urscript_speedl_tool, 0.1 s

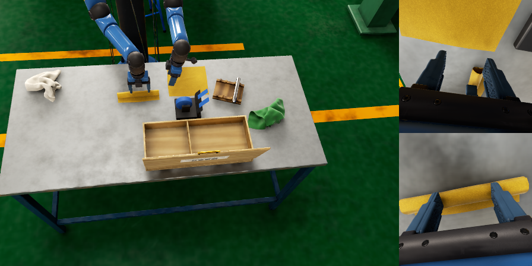R -194 1417 1013, 0 100 0, 99 0 12, 77. L -39 1380 1065, -21 98 -2, 10 0 -99, 60. Base. Camera 2312, 7 88 48, 100 -8 0

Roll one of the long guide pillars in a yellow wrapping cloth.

speedl(in_tool([-0.034, 0.008, -0.004, 0.00, 0.00, 0.00]), a=5) # right
rq_move(46) # right
speedl(in_tool([0.000, 0.000, 0.000, 0.00, 0.00, 0.00]), a=5) # left
rq_move(93) # left
set_base([0.000, 0.000, 0.00])
